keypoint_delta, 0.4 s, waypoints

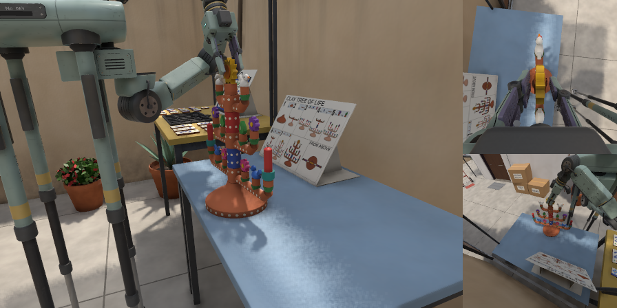R -5 4 824, 18 90 -40, -90 -1 -43, 36. Base. Camera 408, -1 29 96, 100 5 0

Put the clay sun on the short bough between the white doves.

R476433488500500500500500500 B500500500
